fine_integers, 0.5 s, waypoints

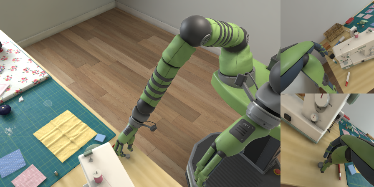R 678 -231 46, 6 0 -100, 100 1 6, 30, tips 15 20 147, 23 64 144, 6 66 143. L 653 191 503, 0 0 -100, -100 0 0, 118, tips 15 27 141, 23 -110 144, 6 -110 144. Camera 973 336 1041, -39 -59 -70, -82 58 -3
67751,-23065,4612,21761,22049,634,2989,1494,1985,14708,2262,6372,14360,574,6577,14343,65319,19137,50320,22208,-22200,-19,11810,1510,2746,14094,2315,-11017,14383,610,-11026,14371

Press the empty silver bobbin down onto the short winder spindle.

67823,-22810,1704,21756,22043,646,2638,1493,1843,14654,2313,6271,14458,573,6393,14341,65366,19107,50300,22205,-22201,-26,11810,1511,2746,14094,2315,-11018,14383,610,-11026,14370
